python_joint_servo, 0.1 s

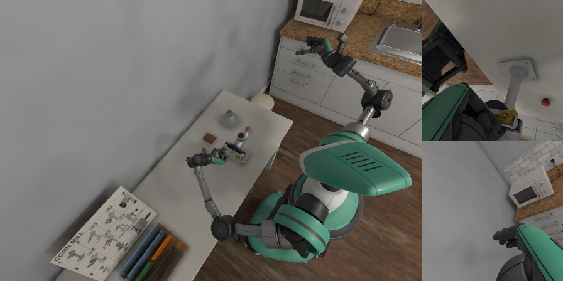R joints 39 99 20 121 59 -90 131, 404 -443 625, 96 6 -27, 6 -100 -2, 96, tips 15 -12 123, 21 106 124, 4 106 125, -13 107 122, -28 104 102. L joints 67 33 -55 75 -63 89 -24, 520 30 219, 10 -98 -15, 64 -5 76, 0, tips 21 -44 80, 18 -45 124, 6 -44 75, -10 -40 66, -22 -39 59. Torso joints 300. Base. Camera 157 447 1257, 38 -35 -86, -78 -62 -9
right.servo_j([0.674, 1.730, 0.347, 2.109, 1.038, -1.579, 2.294])
right.gripper.move(0.096)
right.move_thumb(0.015, -0.012, 0.123)
right.move_index(0.021, 0.106, 0.124)
right.move_middle(0.004, 0.106, 0.125)
right.move_ring(-0.013, 0.107, 0.122)
right.move_little(-0.028, 0.104, 0.102)
left.servo_j([1.178, 0.580, -0.954, 1.303, -1.103, 1.560, -0.427])
left.gripper.move(0.000)
left.move_thumb(0.021, -0.044, 0.080)
left.move_index(0.018, -0.045, 0.124)
left.move_middle(0.006, -0.044, 0.075)
left.move_ring(-0.010, -0.040, 0.066)
left.move_little(-0.022, -0.039, 0.059)
torso.move(0.300)
base.move(0.000, 0.000, 0.000)

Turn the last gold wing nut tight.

right.servo_j([0.675, 1.729, 0.347, 2.109, 1.038, -1.580, 2.294])
left.servo_j([1.141, 0.601, -0.957, 1.349, -1.107, 1.535, -0.430])
left.move_index(0.016, -0.048, 0.125)
left.move_middle(0.006, -0.043, 0.075)
left.move_ring(-0.010, -0.040, 0.067)
left.move_little(-0.022, -0.038, 0.060)
